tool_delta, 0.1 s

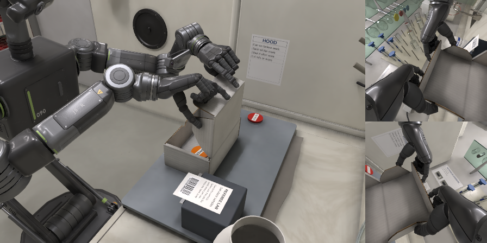R 67 408 602, 71 64 -29, 70 -60 39, 55, tips 15 -1 124, 15 95 126, 6 44 74, -10 40 66, -21 39 60. L 131 407 716, 62 64 -46, -2 60 80, 55, tips 15 1 124, 15 -94 125, 6 -44 74, -10 -40 66, -21 -39 59. Base. Camera 1542, 0 59 81, 100 1 0

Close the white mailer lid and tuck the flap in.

R501499506507504500497t501503500m500499500r500501499l500500500 L503499507494504501497t501497500m500500500l500499499 B500500500
